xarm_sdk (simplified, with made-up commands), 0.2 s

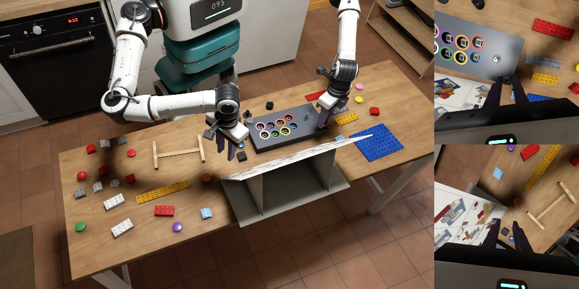R 479 -202 154, 0 0 -100, -98 -19 0, 34. L 535 209 70, 0 0 -100, -13 99 0, 27. Base. Camera 928 -543 1046, -46 31 -83, 57 82 -1
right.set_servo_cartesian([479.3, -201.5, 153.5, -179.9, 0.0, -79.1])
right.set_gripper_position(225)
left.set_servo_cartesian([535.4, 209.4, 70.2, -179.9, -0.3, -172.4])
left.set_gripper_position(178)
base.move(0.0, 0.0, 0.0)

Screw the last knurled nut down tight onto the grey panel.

right.set_servo_cartesian([479.3, -201.5, 153.6, -179.9, 0.0, -79.0])
left.set_servo_cartesian([535.4, 209.4, 65.2, -179.8, -0.2, -172.4])
left.set_gripper_position(2)
base.move(-0.2, 0.0, 0.0)
